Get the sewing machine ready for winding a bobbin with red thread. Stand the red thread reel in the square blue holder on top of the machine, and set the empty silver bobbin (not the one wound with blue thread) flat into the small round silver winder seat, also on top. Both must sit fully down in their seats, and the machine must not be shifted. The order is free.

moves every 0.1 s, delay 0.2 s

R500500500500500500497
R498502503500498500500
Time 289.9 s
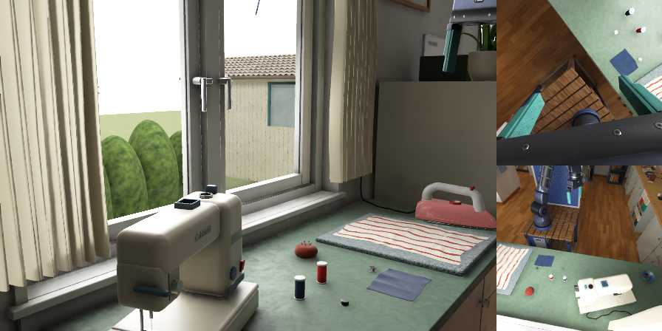C510 R604502460491600503457493590110e734452443

R496505509500495499494
R492510518501490498500
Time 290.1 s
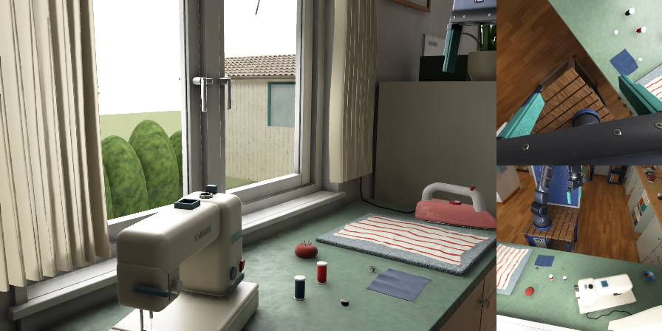C510 R604502460490599503457493590107e734452443

R488516527502484496497
R485521533502480495500
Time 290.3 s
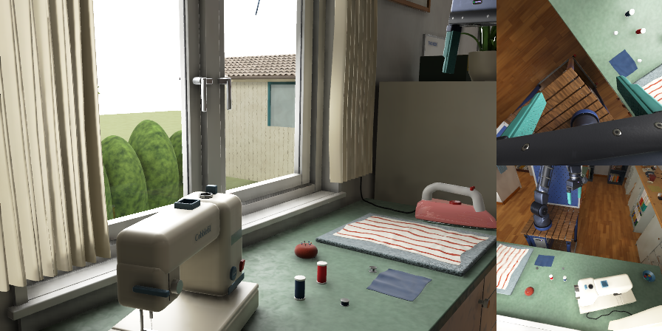C510 R603503462491600503453493588104e732451445

R484525538503477495497
R483527539503475495500
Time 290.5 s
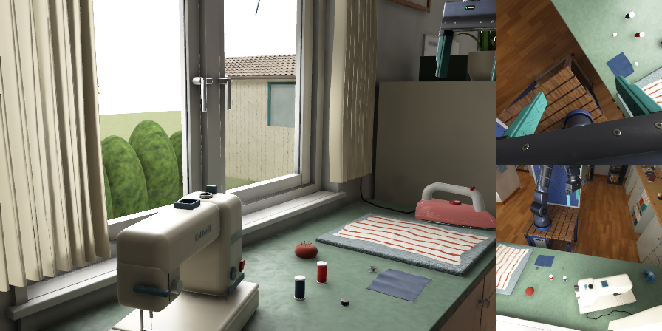C510 R601505465492600503448493585101e731450447

R484529539503474495497
R484530538504474495500
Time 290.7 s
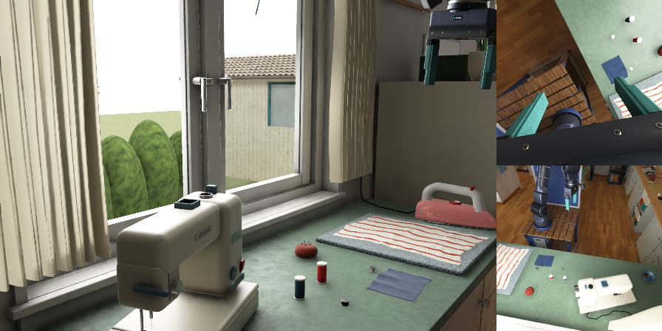C510 R599509471495600504438494578098e727446453

R484531538504474496497
R485532536504474496500
